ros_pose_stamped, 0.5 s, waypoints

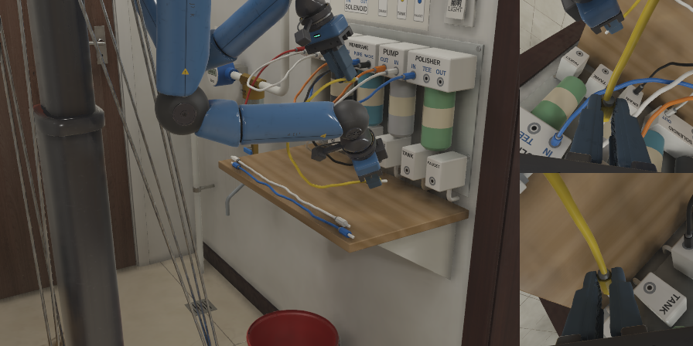R 467 -229 94, 57 33 -76, 28 79 55, 13. L 438 -159 316, 44 -18 -88, -26 91 -32, 13. Base. Camera -398 -1253 590, 46 82 -34, 87 -50 -2
right_pose: {position: {x: 0.4670, y: -0.2294, z: 0.0940}, orientation: {x: 0.220, y: 0.911, z: 0.240, w: 0.253}}
right_gripper: {position: 0.0128}
left_pose: {position: {x: 0.4385, y: -0.1595, z: 0.3157}, orientation: {x: -0.164, y: 0.956, z: -0.130, w: 0.206}}
left_gripper: {position: 0.0128}
base: {forward: 0.0000, left: 0.0000, turn_left: 0.000}

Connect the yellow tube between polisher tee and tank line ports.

right_pose: {position: {x: 0.5336, y: -0.1932, z: 0.0875}, orientation: {x: 0.098, y: 0.907, z: 0.326, w: 0.247}}
right_gripper: {position: 0.0000}
left_pose: {position: {x: 0.5308, y: -0.2306, z: 0.3120}, orientation: {x: -0.032, y: 0.958, z: -0.127, w: 0.255}}
left_gripper: {position: 0.0000}
base: {forward: 0.0001, left: 0.0000, turn_left: 0.000}
